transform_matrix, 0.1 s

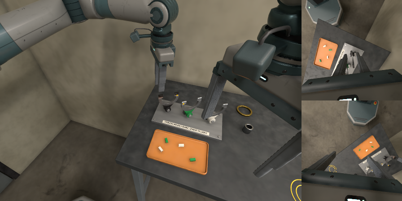R 612 -106 289, 0 0 -100, 0 100 0, 128. L 635 232 174, 0 0 -100, 22 98 0, 36. Camera 398 -190 552, 31 65 -69, 90 -43 0
right matrix: -1.000 0.000 -0.002 0.612 0.000 1.000 -0.002 -0.106 0.002 -0.002 -1.000 0.289; gripper: 0.128
left matrix: -0.976 0.220 0.001 0.635 0.220 0.976 0.002 0.232 -0.001 0.003 -1.000 0.174; gripper: 0.036

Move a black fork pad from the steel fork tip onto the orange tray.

right matrix: -1.000 0.000 -0.001 0.612 0.000 1.000 -0.001 -0.106 0.001 -0.001 -1.000 0.289
left matrix: -0.976 0.220 0.001 0.635 0.220 0.976 0.002 0.232 0.000 0.002 -1.000 0.173; gripper: 0.031
